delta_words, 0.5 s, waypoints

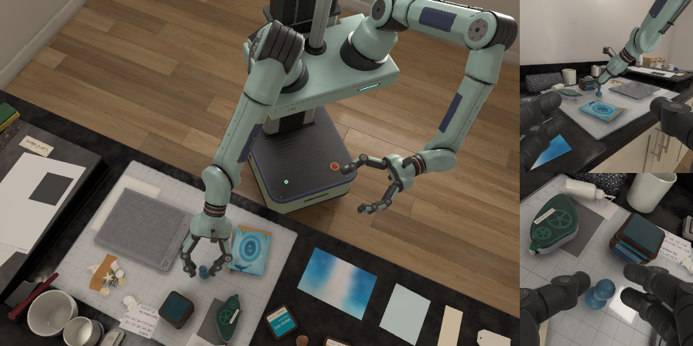R -131 1173 290, -20 71 -68, -97 -23 4, 34, tips 0 -29 177, 15 28 178, -15 27 178. L 304 1073 498, -93 3 -38, -38 -11 92, 96, tips 0 60 176, 15 -59 178, -15 -58 178. Camera 2149, 2 89 45, 100 -3 0

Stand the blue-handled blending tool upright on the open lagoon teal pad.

R right 0 close 17t500509500i500491500m500493500 L right 0t500500500i500500500m500500500
